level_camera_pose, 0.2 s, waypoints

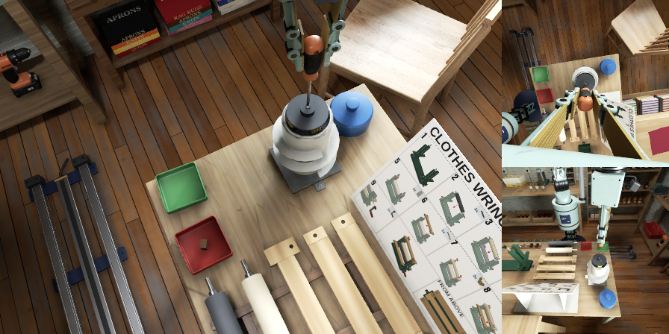R 53 597 476, 0 100 0, 99 0 15, 31. Camera 1034, -8 91 41, 100 8 0
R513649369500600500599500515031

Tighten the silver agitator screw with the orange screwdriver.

R514649369500600500569500572000
